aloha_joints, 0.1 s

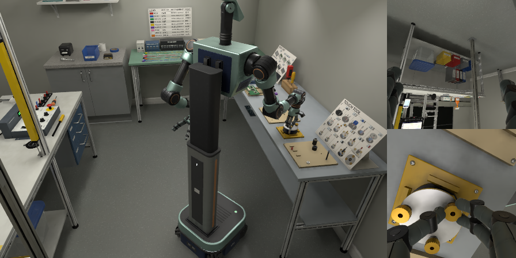R joints 21 3 72 3 -95 -169, 518 -255 931, -5 1 -100, -98 20 5, 11, tips 0 -15 145, 12 13 146, -12 13 146. L joints -41 7 102 1 -111 84, -28 299 882, -76 10 -65, -14 -99 0, 126, tips 0 75 145, 12 -74 147, -12 -74 147. Torso joints 920. Base. Camera -1138 -912 1964, 60 59 -54, 69 -72 -1
[-0.711, 0.130, 1.788, 0.025, -1.940, 1.468, 1.00, 0.000, 0.075, 0.145, 0.012, -0.074, 0.147, -0.012, -0.074, 0.147, 0.362, 0.044, 1.255, 0.050, -1.662, -2.953, 0.09, 0.000, -0.015, 0.145, 0.012, 0.013, 0.146, -0.012, 0.013, 0.146, 0.920, 0.000, 0.000, 0.000]

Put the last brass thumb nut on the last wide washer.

[-0.711, 0.130, 1.788, 0.026, -1.940, 1.467, 1.00, 0.000, 0.075, 0.145, 0.012, -0.074, 0.147, -0.012, -0.074, 0.147, 0.361, 0.046, 1.254, 0.057, -1.660, -2.853, 0.00, 0.000, -0.002, 0.139, 0.012, 0.001, 0.141, -0.012, 0.001, 0.141, 0.920, 0.000, 0.000, 0.000]
